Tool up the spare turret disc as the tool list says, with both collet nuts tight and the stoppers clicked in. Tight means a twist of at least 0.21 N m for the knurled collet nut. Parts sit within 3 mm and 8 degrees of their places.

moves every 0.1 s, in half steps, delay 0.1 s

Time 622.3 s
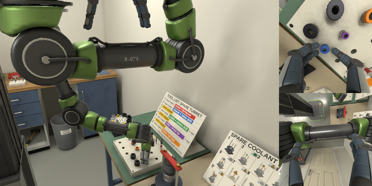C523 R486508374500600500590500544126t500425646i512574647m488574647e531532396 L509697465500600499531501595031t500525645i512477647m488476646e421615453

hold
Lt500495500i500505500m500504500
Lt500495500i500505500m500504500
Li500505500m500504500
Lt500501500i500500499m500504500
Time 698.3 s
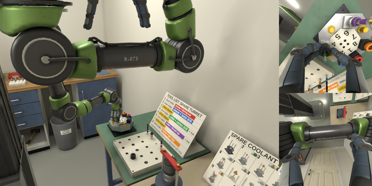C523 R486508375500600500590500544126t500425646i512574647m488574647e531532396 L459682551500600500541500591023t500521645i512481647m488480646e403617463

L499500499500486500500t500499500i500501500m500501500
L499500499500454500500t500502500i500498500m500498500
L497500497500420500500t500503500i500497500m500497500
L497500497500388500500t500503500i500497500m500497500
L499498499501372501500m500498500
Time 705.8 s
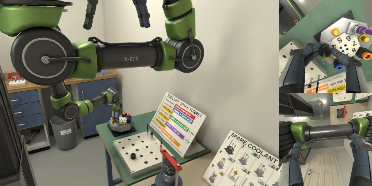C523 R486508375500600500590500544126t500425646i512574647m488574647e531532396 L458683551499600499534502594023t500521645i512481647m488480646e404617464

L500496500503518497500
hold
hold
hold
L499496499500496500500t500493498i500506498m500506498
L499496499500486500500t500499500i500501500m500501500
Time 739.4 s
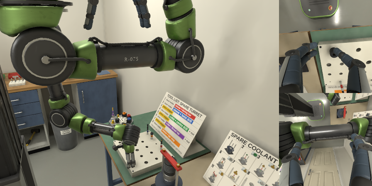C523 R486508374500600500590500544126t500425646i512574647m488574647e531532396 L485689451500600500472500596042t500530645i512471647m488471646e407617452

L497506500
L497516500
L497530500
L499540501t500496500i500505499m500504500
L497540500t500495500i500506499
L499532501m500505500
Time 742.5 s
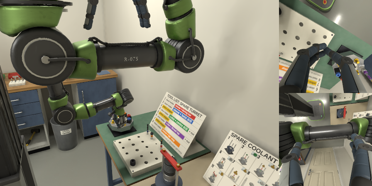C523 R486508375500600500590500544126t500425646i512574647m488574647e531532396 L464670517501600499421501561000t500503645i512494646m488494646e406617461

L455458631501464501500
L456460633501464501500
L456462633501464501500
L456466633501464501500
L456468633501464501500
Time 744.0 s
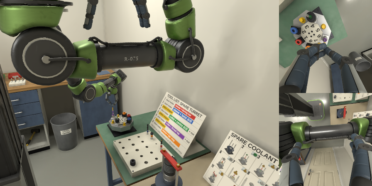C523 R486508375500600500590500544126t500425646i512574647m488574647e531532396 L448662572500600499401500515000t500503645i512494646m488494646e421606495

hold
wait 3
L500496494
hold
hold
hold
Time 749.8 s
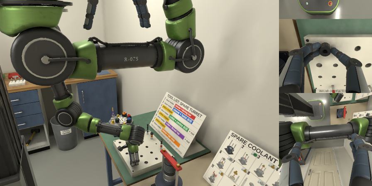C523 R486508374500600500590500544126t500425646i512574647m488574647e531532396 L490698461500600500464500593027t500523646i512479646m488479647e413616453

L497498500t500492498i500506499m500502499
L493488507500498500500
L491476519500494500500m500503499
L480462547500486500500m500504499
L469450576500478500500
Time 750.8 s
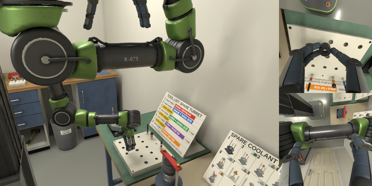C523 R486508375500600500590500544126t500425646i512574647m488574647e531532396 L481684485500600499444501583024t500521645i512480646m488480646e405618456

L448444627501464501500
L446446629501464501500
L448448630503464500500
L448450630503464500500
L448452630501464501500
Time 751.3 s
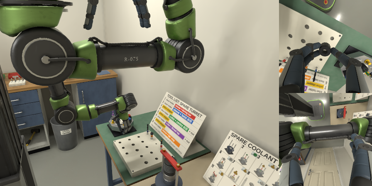C523 R486508375500600500590500544126t500425646i512574647m488574647e531532396 L470673511500600499425501566024t500521645i512480647m488480647e407617460

L448452630501464501500
L447452631501464501500
L447454631501464501500
L448456633501464501500
L447460631501464501500
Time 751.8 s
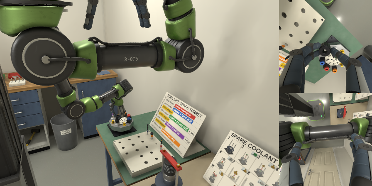C523 R486508375500600500590500544126t500425646i512574647m488574647e531532396 L460664539501600499410501544024t500521645i512480647m488480647e415614473

L447464631501462501500
L446472629501464501500
L451482621501466501500
L461500593501474501500
L473516560503482500500
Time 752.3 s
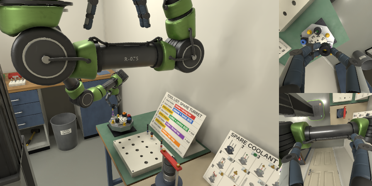C523 R486508375500600500590500544126t500425646i512574647m488574647e531532396 L450659566500600499402500520024t500521645i512480647m488480647e420607492

L485522527
L495518509
hold
hold
hold
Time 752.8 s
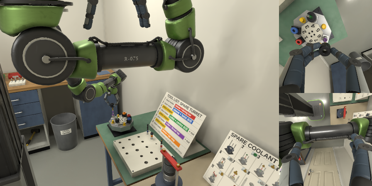C523 R486508375500600500590500544126t500425646i512574647m488574647e531532396 L448662572500600500401500514024t500521645i512480647m488480647e421606495

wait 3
L498498496
hold
hold
L498498496t500489496i500511496m500509497
L500500494t500488496i500512496
L500508494t500487495i500513495m500511496
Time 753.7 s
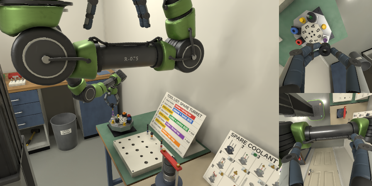C523 R486508375500600500590500544126t500425646i512574647m488574647e531532396 L448663571500600500401500515023t500521645i512480646m488480647e421606494

L498520496i500513496
L500534497
L499546499t500487496
L500558497
L498566496
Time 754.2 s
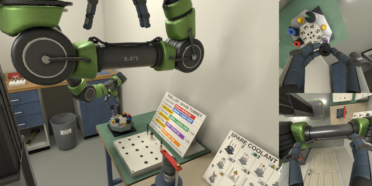C523 R486508375500600500590500544126t500425646i512574647m488574647e531532396 L448669571500600500401500515023t500521645i512480646m488481646e421606495

L498560496
L498548496
L499530499
L499520499
L499512499
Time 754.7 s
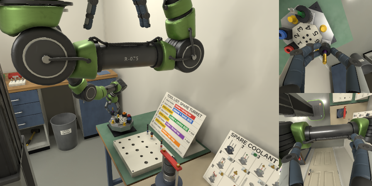C523 R486508375500600500590500544126t500425646i512574647m488574647e531532396 L448680571500600500401500515023t500521645i512480646m488481646e422605496

L500508497500508500500
L500506497500544500500
L500502497500586500500
L498500496500620500500
L498498496501634499500
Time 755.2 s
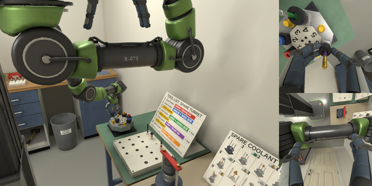C523 R486508375500600500590500544126t500425646i512574647m488574647e531532396 L448682571500600499409501541023t500521645i512481646m488481646e419608490

L498498496501638499500
L500498497501640499500
L500500497503638500500
L500500497504632498500
L500498497504608498500
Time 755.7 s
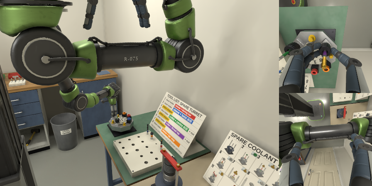C523 R486508375500600500590500544126t500425646i512574647m488574647e531532396 L448682571500600498484502599023t500521645i512481646m488481646e410614478

L499498499503578497500
L499498499501544499500
hold
hold
hold
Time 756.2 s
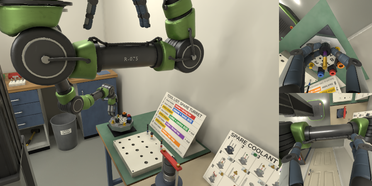C523 R486508375500600500590500544126t500425646i512574647m488574647e531532396 L448682571500600500528501596023t500521645i512481646m488481646e407615477

hold
L498498496501496499500t500493498i500507498m500505499
L498498496500488500500t500499500i500501500m500501500
L498498496500454500500t500501500i500499500m500499500
L497500497499418501500t500502500i500497500m500497500
L499500499500386500500t500502500i500496500m500496500
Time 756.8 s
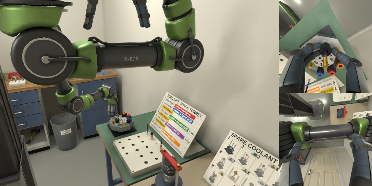C523 R486508375500600500590500544126t500425646i512574647m488574647e531532396 L448682571500600499515501599026t500524646i512480647m488480646e408614477

L499498499501368501500m500497500
L500496500501360501500t500501499
L499496501501356501500
L497496500501356501500
L497496500500356503500
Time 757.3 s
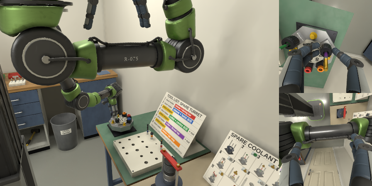C523 R486508375500600500590500544126t500425646i512574647m488574647e531532396 L448682571501600499428501570032t500526645i512477647m488477646e417610487

L499496499500356503500i500499500m500499500
L500496497499356501500
L498496496499356501500t500500501
L498496496497358500500m500499500
L498494496497358500500
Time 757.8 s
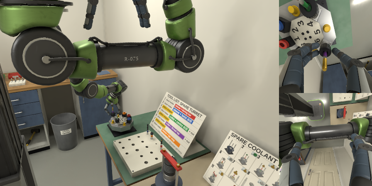C523 R486508375500600500590500544126t500425646i512574647m488574647e531532396 L448682571500600501403500474033t500526645i512476647m488476646e425599505

L498494496497356500500
L498494496499356499500
L498496496497356497500
L500496494497356497500
L501496496500356497500
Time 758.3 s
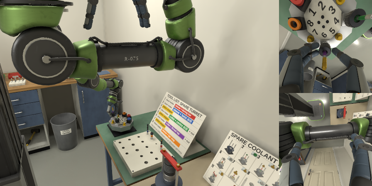C523 R486508375500600500590500544126t500425646i512574647m488574647e531532396 L448682571499600500471500404033t500526646i512476647m488476646e421593514

L501496496500356497500
L501498496500356497500
L503496497500356497500
L503496497500354497500
L503496497501354496500
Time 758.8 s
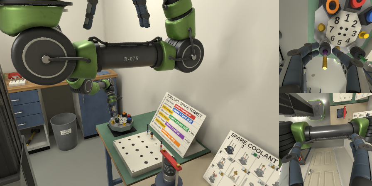C523 R486508375500600500590500544126t500425646i512574647m488574647e531532396 L448682571498600500567501426033t500526646i512476647m488476646e412603503

L503498497503354497500
L501498499503356497500
L500496500503358497500t500497500i500502500m500501500
L501496501503386497500t500494500i500505500m500505500
L503498500504428498500
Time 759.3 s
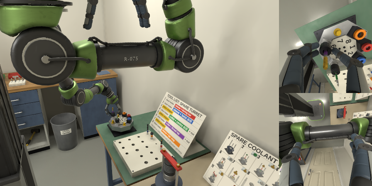C523 R486508375500600500590500544126t500425646i512574647m488574647e531532396 L448682571499600498598501519031t500525646i512476647m488476646e406612485

L501500499504498498500t500500499i500505500
L499500499503566500500t500501499i500500499m500505500
L497500497501614499500i500500499m500505500
L499498499501638499500
L499496499500644497500i500501500m500500499
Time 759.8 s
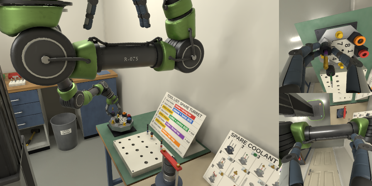C523 R486508375500600500590500544126t500425646i512574647m488574647e531532396 L448683570499600500600501499026t500524645i512478646m488483647e408610491

L500496500499646499500t500494498i500505499m500503498
L500494500499646499500t500489497i500510498m500507498
L500494497499646499500t500486496i500512497m500510497
L501494496499646499500t500488496
L501494496497646500500i500512496
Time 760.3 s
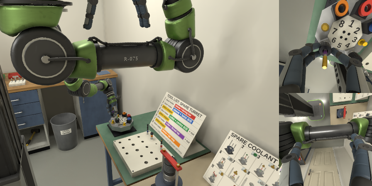C523 R486508375500600500590500544126t500425646i512574647m488574647e531532396 L448683571500600501550501413022t500521645i512479647m488484646e415599508

L501494496497646500500
L501494496499648501500
L501494496499648501500
L500494494499648501500
L500494494499646501500
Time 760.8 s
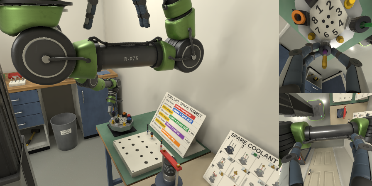C523 R486508375500600500590500544126t500425646i512574647m488574647e531532396 L448683571501600500450501413022t500521645i512479647m488484646e424593513

L500494494501646501500
L501494493501646501500
L500494492501648501500
L498494493501648501500
L498494493501648501500
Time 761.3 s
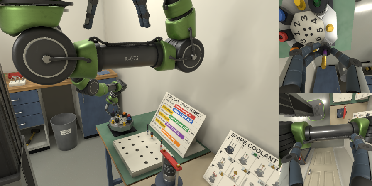C523 R486508375500600500590500544126t500425646i512574647m488574647e531532396 L448683572501600499400501499022t500521645i512479647m488484646e423603498

L498496493501648501500
L498494493503648500500
L498494493503648500500
L497494494504646498500
L496494496504640498500
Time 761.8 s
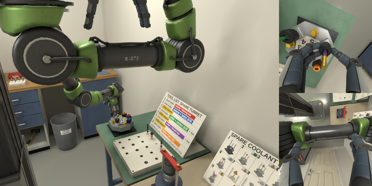C523 R486508375500600500590500544126t500425646i512574647m488574647e531532396 L449683571500600498449502586022t500522645i512479646m488485646e413612482

L496494496504632498500
L496494499504612498500
L496494499504574498500
hold
hold
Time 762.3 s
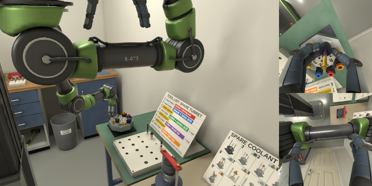C523 R486508375500600500590500544126t500425646i512574647m488574647e531532396 L449683571499600499526501597022t500522645i512480646m488485646e408615477

hold
hold
L497494500501496499500t500490497i500509497m500508497
L496494499501486499500t500496499i500504499m500503499
L496494499500454500500t500501500i500499500m500499500
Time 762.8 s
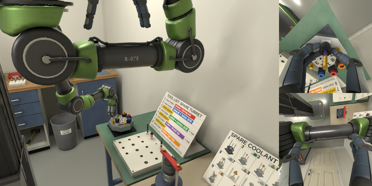C523 R486508375500600500590500544126t500425646i512574647m488574647e531532396 L449683571500600499526501597023t500522645i512480646m488485646e407615477

L496494499500418500500t500502500i500498500m500498500
L496496499501386501500t500502500i500496500m500497500
L497496500501368501500i500497500
L499496501503360503500
L499496501501356501500
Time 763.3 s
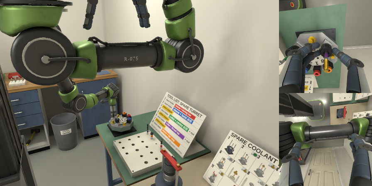C523 R486508375500600500590500544126t500425646i512574647m488574647e531532396 L448682571501600498453502588030t500526645i512476647m488481646e413612482

L500496500501356501500
L499496499500356503500
L499496499500356503500t500498499
L497496497497356503500
L497496497499356501500t500498500m500502499
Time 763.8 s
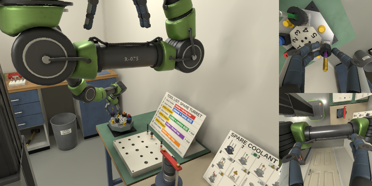C523 R486508375500600500590500544126t500425646i512574647m488574647e531532396 L448683571501600501400501505029t500525645i512476647m488480646e423603498

L497496497497356500500t500499500
L497496494497356500500
L497496494497356500500t500499500m500503499
L498496493497356500500
L500496494499356499500
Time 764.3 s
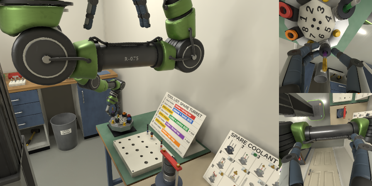C523 R486508375500600500590500544126t500425646i512574647m488574647e531532396 L448683571499600501444500417028t500524645i512476647m488480646e424593513

L500496494499356499500
L500496494500356497500m500504499
L501496496500356497500
L501496496500356497500
L503496497500356497500
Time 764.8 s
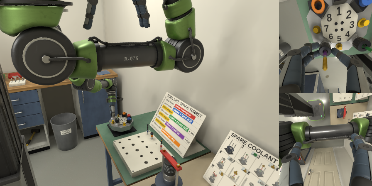C523 R486508375500600500590500544126t500425646i512574647m488574647e531532396 L448682571498600500542501409028t500524645i512476647m488481646e415599509

L503498497500356497500
L503498497501356496500
L503498497503356497500
L503496497501356499500
L501496499501356499500t500501501i500501500m500501500
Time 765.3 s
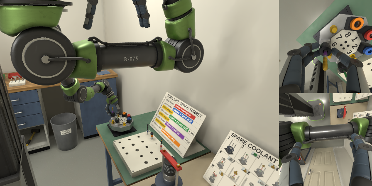C523 R486508375500600500590500544126t500425646i512574647m488574647e531532396 L448682571499600499599501489028t500524645i512476647m488481646e408610492

L501496499503386497500i500505500m500499501
L501498499504428498500m500498501
L501500499504500498500i500505500
L499500499503566500500t500498500i500501500m500501500
L497500497500616500500t500492497i500505498m500506498
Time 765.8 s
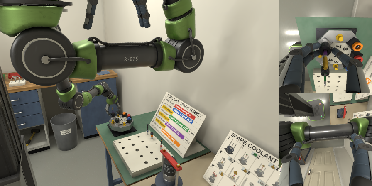C523 R486508375500600500590500544126t500425646i512574647m488574647e531532396 L448682571500600500596500526028t500525646i512479647m488480647e406612485

L499498499500638500500t500487496i500509497m500510497
L500498497499644499500t500486495i500510497m500510497
L500496497500646497500i500511496m500510497
L500496497497646497500i500512496
L500496497499646499500
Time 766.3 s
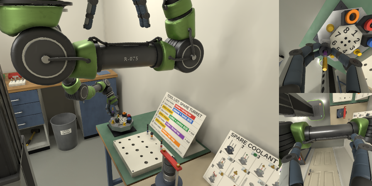C523 R486508375500600500590500544126t500425646i512574647m488574647e531532396 L448683571500600501574501433023t500521645i512480646m488483646e411604502

L500496497497646500500
L501496496497646500500
L501496496497646500500
L500494494499646501500
L500494494499648501500
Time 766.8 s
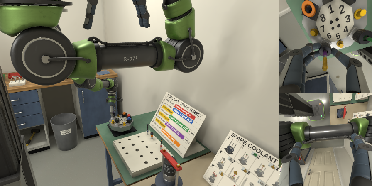C523 R486508375500600500590500544126t500425646i512574647m488574647e531532396 L448683571501600500480500402023t500521645i512480646m488483646e421593514

L500496494499648501500
L500496494499648501500
L500496494501646501500
L498496496501646501500
L498496496501646501500
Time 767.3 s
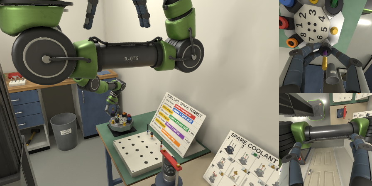C523 R486508375500600500590500544126t500425646i512574647m488574647e531532396 L448683571501600499405501468023t500521645i512480646m488483646e425599505

L498496496501646501500
L498496496501648501500
L498496496503648500500
L498496496503648500500
L498496496504646498500
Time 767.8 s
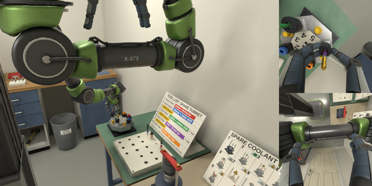C523 R486508375500600500590500544126t500425646i512574647m488574647e531532396 L448683571501600498425502566023t500521645i512480646m488483646e417610488

L498496496504646498500
L498496496504640498500
L497496497504634498500
L499496499504612498500
L497494500506572497500
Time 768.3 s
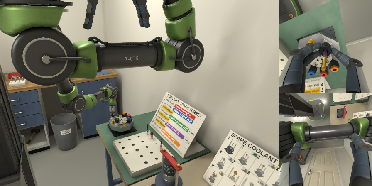C523 R486508375500600500590500544126t500425646i512574647m488574647e531532396 L448683571499600498519502598023t500522645i512480646m488483646e409614477

hold
L499494499503512497500
Lt500491498i500508498m500506498
Lt500492498i500507498
hold
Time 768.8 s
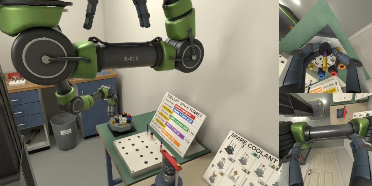C523 R486508375500600500590500544126t500425646i512574647m488574647e531532396 L448683571500600500528500596023t500522645i512480647m488483646e407615476

L499496499
hold
L499496499500498500500t500495499i500505499m500504499
L499496499500494500500t500499500i500501500m500501500
L499496499500478500500t500501500i500499500m500499500
L498496496499444501500t500502500i500497500m500498500
L498498496499408501500t500503500m500497500
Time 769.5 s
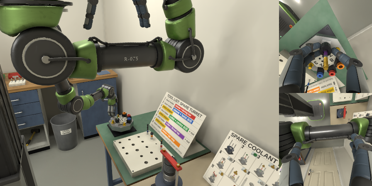C523 R486508375500600500590500544126t500425646i512574647m488574647e531532396 L448682571500600499511501599028t500525646i512478647m488481647e408615477

L497498497499380501500
L497498500501366501500
L499498501501358501500t500500499
L500496500503356503500
L499496499500356503500t500499500i500499500m500497500
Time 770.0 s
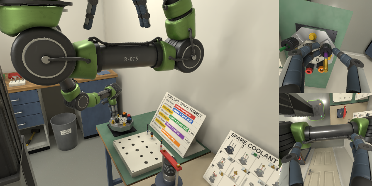C523 R486508375500600500590500544126t500425646i512574647m488574647e531532396 L448683571501600499431501573031t500526645i512477647m488479647e416611485

L497496497500356503500
L497496497499356501500m500497500
L497496497499356501500
L498496496497356500500
L497496494497356500500
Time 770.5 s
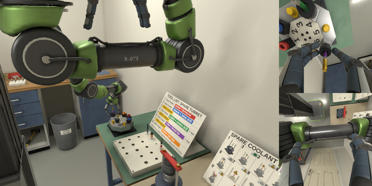C523 R486508375500600500590500544126t500425646i512574647m488574647e531532396 L448683571500600501402501479032t500526645i512476647m488476647e424600502

L498496493497356500500
L498496493497356500500
L500496494496356499500
L500496494497356497500
L501496496497356497500
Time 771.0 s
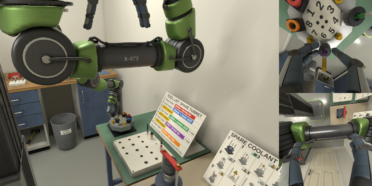C523 R486508375500600500590500544126t500425646i512574647m488574647e531532396 L448683571499600501468500405032t500525645i512476647m488476647e423592514

L501496496500356497500
L501496496500356497500
L501498496500356497500
L501498496500356497500
L503498497500356497500
